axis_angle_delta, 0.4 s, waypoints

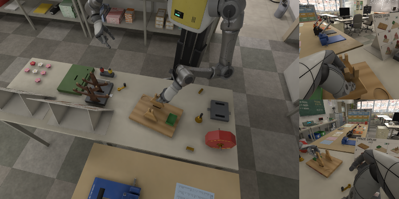R 474 -341 328, -24 52 -82, 91 42 0, 51, tips 11 5 134, 16 97 135, 7 47 80, -11 43 71. L 551 104 139, 9 -52 -85, -98 -18 0, 0, tips 17 -40 133, 17 -63 135, 7 -49 68, -11 -47 60. Camera 1058 410 1039, -44 -32 -84, -60 80 0

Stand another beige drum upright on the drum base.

right position: 0.0 0.0 0.0; gripper: 5.1; thumb: 0.0 0.0 0.0; index: 0.0 0.0 0.0; middle: 0.0 0.0 -0.1; ring: 0.0 0.0 0.0
left position: -0.2 0.1 -0.5; rotation: 0.05 -0.76 0.64 2.9; thumb: 0.3 -3.1 -1.6; index: 0.6 3.2 -1.7; middle: 0.0 0.0 0.0; ring: 0.0 0.0 0.0
